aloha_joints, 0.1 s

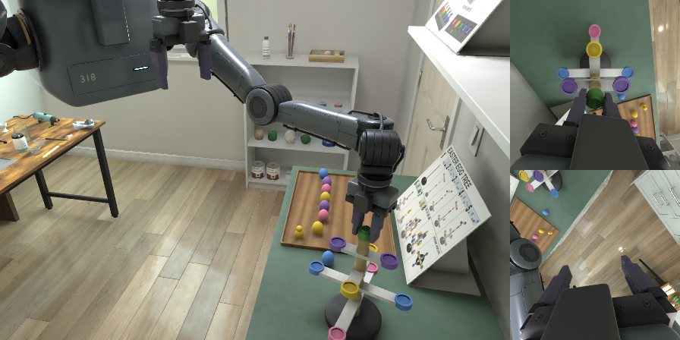R joints 149 3 -108 112 -50 49 -153, 316 55 601, 0 0 -100, 0 -100 0, 94. L joints 54 5 12 40 -61 -97 -34, 659 278 280, 0 0 -100, -99 -11 0, 32. Torso joints 766. Base. Camera 1025 -349 816, -67 56 -48, 65 76 -1
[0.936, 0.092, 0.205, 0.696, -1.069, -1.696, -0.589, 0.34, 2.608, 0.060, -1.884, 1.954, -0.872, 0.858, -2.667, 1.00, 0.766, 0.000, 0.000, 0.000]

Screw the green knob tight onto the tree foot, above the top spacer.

[1.000, 0.134, 0.125, 0.577, -1.202, -1.605, -0.903, 0.18, 2.608, 0.061, -1.884, 1.954, -0.872, 0.859, -2.668, 1.00, 0.765, 0.000, 0.000, 0.000]
